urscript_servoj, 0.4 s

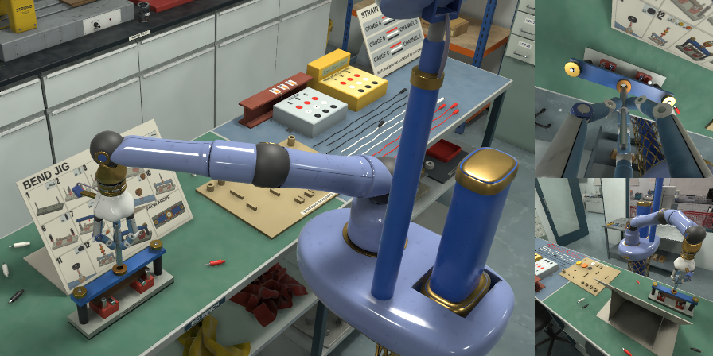R joints -74 65 -63 50 54 87 131, 442 485 195, 1 0 -100, -17 -99 0, 8, tips 0 -11 146, 10 5 146, -12 7 146. Torso joints 596. Base. Camera -542 1180 1218, 51 -63 -58, -75 -66 5
servoj([-1.2893, 1.1419, -1.0947, 0.8668, 0.9378, 1.5158, 2.2866])
rq_move(240)
set_thumb([0.000, -0.011, 0.146])
set_index([0.010, 0.005, 0.146])
set_middle([-0.012, 0.007, 0.146])
set_torso([0.596])
set_base([0.000, 0.000, 0.0000])

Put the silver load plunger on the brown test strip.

servoj([-1.2825, 1.1675, -1.0765, 0.8744, 0.9436, 1.4900, 2.2806])
rq_move(255)
set_thumb([0.000, 0.000, 0.139])
set_index([-0.005, -0.003, 0.136])
set_middle([0.004, -0.003, 0.136])
